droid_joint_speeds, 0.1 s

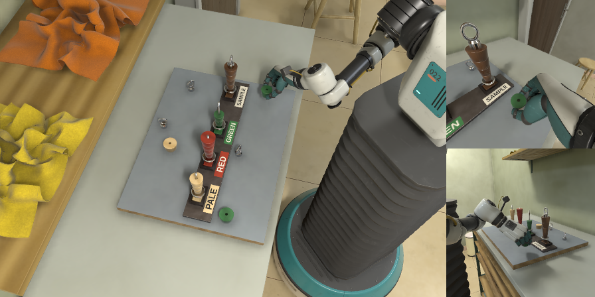R joints -46 23 130 -32 -84 142, 187 -423 75, 50 -18 -85, -33 -94 0, 17, tips 15 23 124, 15 67 125, 7 44 67, -10 40 60, -21 40 54. Torso joints 442. Base. Camera 754 261 1162, -26 -44 -86, -86 50 0

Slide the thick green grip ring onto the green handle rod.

[0.50, 0.16, 0.29, 0.29, -0.36, -0.64, 0.98, 0.000, 0.000, 0.000, 0.000, 0.000, 0.000, 0.000, 0.000, -0.010, 0.000, 0.009, -0.018, 0.000, 0.000, 0.000, 0.000, 0.000, 0.000, 0.00]
